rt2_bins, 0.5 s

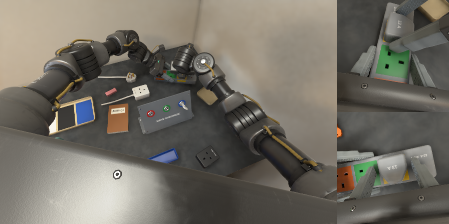R 658 60 50, 51 5 -86, 10 -100 0, 66. L 656 110 26, 8 -78 -62, -99 -10 0, 61. Base. Camera 109 13 629, 47 10 -88, 21 -98 0

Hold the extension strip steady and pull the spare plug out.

0 128 128 128 128 128 128 171 128 128 128 128 128 128 144 128 128 128
